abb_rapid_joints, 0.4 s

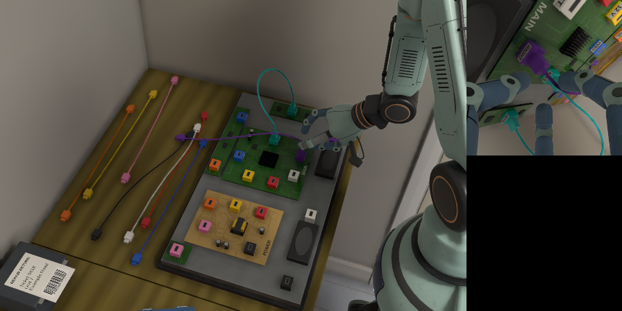R joints 57 31 146 -59 -47 -3, 307 -237 912, 68 0 -73, 73 12 68, 31, tips 0 -24 147, 20 12 146, -20 11 146. Torso joints 306. Base. Camera 187 667 1907, 21 -61 -76, -95 -33 0
MoveAbsJ [56.9,31.3,145.6,-59.4,-46.9,-3.3], vmax, fine, tool0;
g_MoveTo 30.9;
Set_thumb [0.0,-23.5,146.9];
Set_index [20.3,11.8,146.3];
Set_middle [-20.2,11.5,146.2];
Set_torso [305.8];
Set_base [0.0,0.0,0.0];

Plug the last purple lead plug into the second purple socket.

MoveAbsJ [61.7,19.6,145.8,-59.1,-45.9,-7.4], vmax, fine, tool0;
g_MoveTo 31.6;
Set_thumb [0.0,-23.4,146.8];
Set_index [20.5,11.8,146.3];
Set_middle [-20.4,11.5,146.2];
Set_base [0.0,-0.1,0.0];
